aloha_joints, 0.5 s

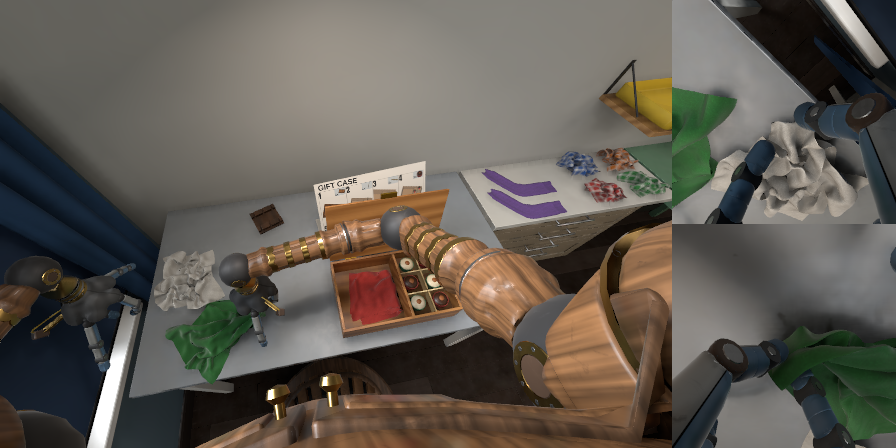R joints 7 50 -101 98 49 -87 7, 414 174 59, 0 1 -100, 1 100 1, 0, tips 0 -8 179, 116 0 177, 0 11 179, -116 0 177. L joints 101 66 -109 111 60 -83 -75, 447 570 129, 0 0 -100, 1 100 0, 31, tips 0 26 179, 146 0 158, 0 -25 179, -145 0 158. Torso joints 503. Base. Camera 106 -11 936, 55 -11 -83, -19 -98 0
[1.766, 1.145, -1.894, 1.937, 1.049, -1.445, -1.305, 0.16, 0.000, 0.026, 0.179, 0.146, 0.000, 0.158, 0.000, -0.025, 0.179, -0.145, 0.000, 0.158, 0.120, 0.881, -1.754, 1.713, 0.858, -1.515, 0.116, 0.00, 0.000, -0.008, 0.179, 0.116, 0.000, 0.177, 0.000, 0.011, 0.179, -0.116, 0.000, 0.177, 0.503, 0.000, 0.000, 0.000]

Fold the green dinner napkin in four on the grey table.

[1.766, 1.145, -1.894, 1.936, 1.049, -1.444, -1.306, 0.16, 0.000, 0.026, 0.179, 0.146, 0.000, 0.157, 0.000, -0.026, 0.179, -0.146, 0.000, 0.157, 0.147, 0.878, -1.770, 1.735, 0.855, -1.522, 0.116, 0.00, 0.000, 0.008, 0.169, 0.116, 0.000, 0.177, 0.000, -0.013, 0.164, -0.115, 0.000, 0.177, 0.503, 0.000, 0.000, 0.000]
